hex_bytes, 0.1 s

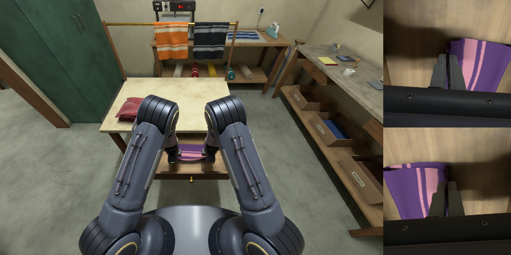R 101 787 418, 0 99 16, -1 16 -99, 3. L -101 787 413, 0 99 16, 0 -16 99, 3. Base. Head 0 50. Camera 1509, 0 77 64, 100 0 0

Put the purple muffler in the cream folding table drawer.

80282983E7BC8037FFFFF8007CF84183A801800FFF800800800800800
